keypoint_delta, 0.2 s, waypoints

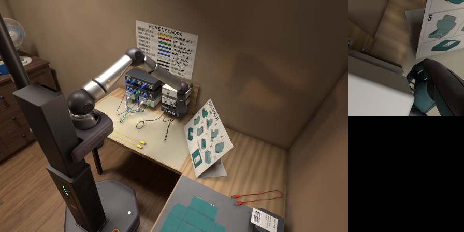R 101 868 1112, -43 74 52, 62 66 -42, 0, tips 15 36 106, 19 55 109, 6 46 63, -10 43 56, -22 42 51. Base. Camera 997, 6 64 76, 100 -9 0

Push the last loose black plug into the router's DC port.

R504499510501501500501501499t505520487i504479485m500500500r500500501l500500500 B500500500
